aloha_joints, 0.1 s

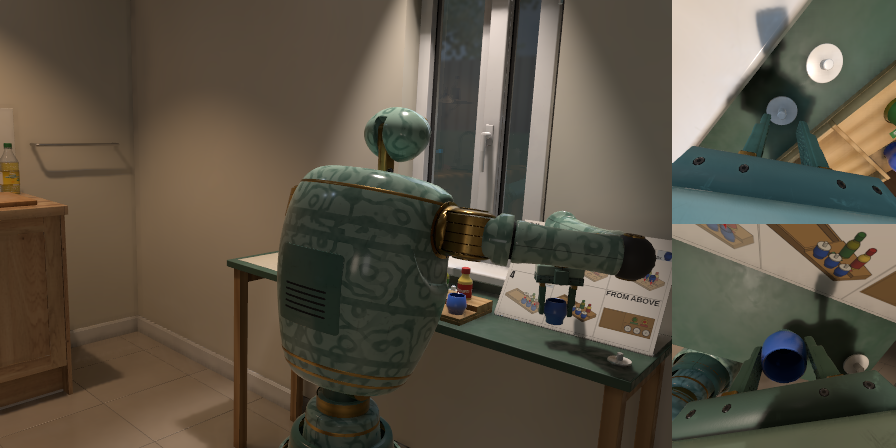R joints 94 63 -82 116 122 -111 58, 465 -295 863, -1 0 -100, 52 -85 0, 56. L joints 87 26 -67 68 112 -121 19, 632 199 841, -1 0 -100, -87 -49 0, 37. Torso joints 216. Base. Camera -964 -848 1314, 72 67 -17, 68 -73 3
[1.520, 0.450, -1.176, 1.184, 1.956, -2.118, 0.328, 0.33, 1.642, 1.102, -1.440, 2.033, 2.133, -1.944, 1.007, 0.51, 0.216, 0.000, 0.000, 0.000]

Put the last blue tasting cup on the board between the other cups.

[1.506, 0.444, -1.170, 1.169, 1.918, -2.095, 0.301, 0.33, 1.692, 0.968, -1.469, 2.067, 2.167, -1.970, 1.154, 0.46, 0.217, 0.000, 0.000, 0.000]
